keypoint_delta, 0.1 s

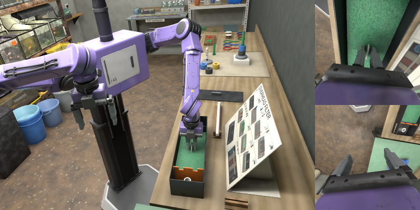R -230 412 585, 0 100 0, 100 0 9, 94. L 84 714 767, 0 100 0, 98 0 -21, 20. Base. Camera 791, -5 53 85, 100 10 0

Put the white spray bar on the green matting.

L500481500 B500500500
